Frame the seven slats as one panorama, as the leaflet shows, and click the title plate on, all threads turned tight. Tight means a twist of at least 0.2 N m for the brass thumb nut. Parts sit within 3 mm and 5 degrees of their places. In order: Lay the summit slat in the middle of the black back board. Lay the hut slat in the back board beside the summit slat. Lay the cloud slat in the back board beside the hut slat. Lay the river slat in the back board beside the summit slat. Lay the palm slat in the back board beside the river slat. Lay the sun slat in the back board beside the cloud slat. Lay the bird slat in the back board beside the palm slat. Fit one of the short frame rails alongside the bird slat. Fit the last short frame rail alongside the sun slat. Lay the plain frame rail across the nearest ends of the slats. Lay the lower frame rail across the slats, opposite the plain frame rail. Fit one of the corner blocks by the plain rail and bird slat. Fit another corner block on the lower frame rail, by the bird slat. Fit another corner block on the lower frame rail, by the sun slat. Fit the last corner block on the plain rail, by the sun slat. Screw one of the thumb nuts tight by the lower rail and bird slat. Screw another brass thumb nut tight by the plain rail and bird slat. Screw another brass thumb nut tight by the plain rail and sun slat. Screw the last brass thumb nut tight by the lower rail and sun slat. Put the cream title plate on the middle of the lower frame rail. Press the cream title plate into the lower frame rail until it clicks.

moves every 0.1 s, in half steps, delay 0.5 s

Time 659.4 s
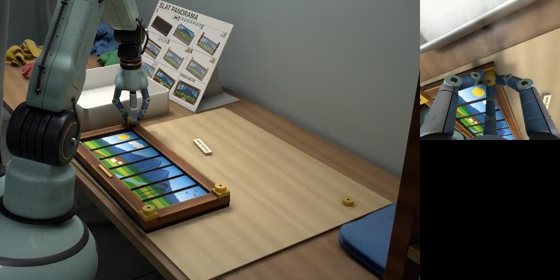C525 R450670655499600501595501468021t500481647i505517643m484510647e441554587

Rt500497500i502502500m496502500
Rt500494500i507502501m494502500
Rt500493499i514503503m492502499
Rt500496500i519499505
Ri516497504m497501500
Ri509495502
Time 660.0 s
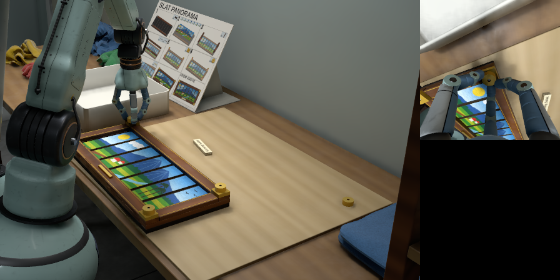C525 R449670655499600501595501468023t500479647i503518641m483512647e441554587

hold
Ri501497500m501499500
hold
hold
R499476497
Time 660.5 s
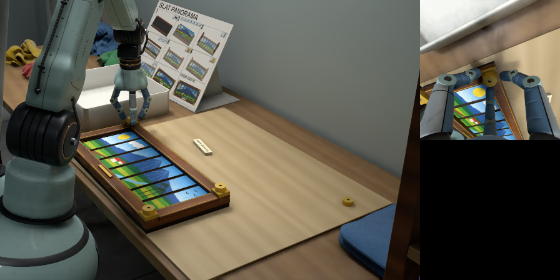C525 R449670655499600501595501468039t500473647i521517646m476514646e441554587

R501452494
R513440486500502500500
R531444477500504500500m499500500
R559464459500504500500
R586486441500506500500
R601498433500510500500
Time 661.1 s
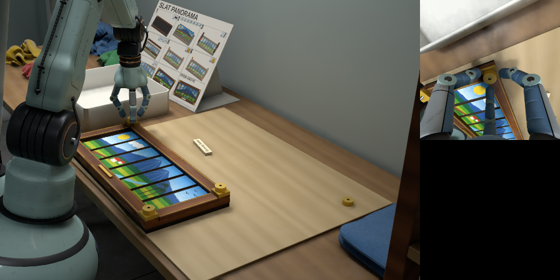C525 R449667655499600501595501468038t500473647i523513646m477513646e440553586

R601500433500510500500
R601500433498510499500
R600500430498510499500
R600500430498512499500
R602500431498512499500
